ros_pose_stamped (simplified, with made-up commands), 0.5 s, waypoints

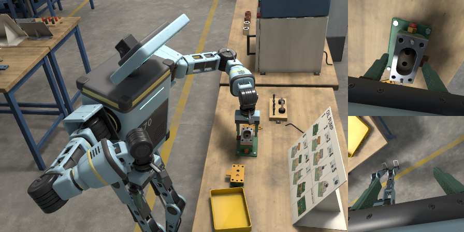R 340 -360 321, -1 0 -100, 0 -100 0, 110. L 400 306 83, 0 0 -100, -94 -34 0, 71. Base. Camera 910 -943 1196, -48 65 -59, 85 52 -11
right_pose: {position: {x: 0.3399, y: -0.3600, z: 0.3205}, orientation: {x: -1.000, y: 0.000, z: 0.003, w: 0.000}}
right_gripper: {position: 0.1100}
left_pose: {position: {x: 0.4003, y: 0.3060, z: 0.0834}, orientation: {x: 0.817, y: -0.576, z: 0.000, w: 0.002}}
left_gripper: {position: 0.0709}
base: {forward: 0.0000, left: 0.0000, turn_left: 0.000}

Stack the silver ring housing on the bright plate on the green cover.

right_pose: {position: {x: 0.3399, y: -0.3598, z: 0.3206}, orientation: {x: -1.000, y: 0.000, z: 0.003, w: 0.000}}
left_pose: {position: {x: 0.4003, y: 0.3061, z: 0.0714}, orientation: {x: 0.817, y: -0.576, z: 0.000, w: 0.002}}
base: {forward: -0.0001, left: 0.0001, turn_left: 0.000}
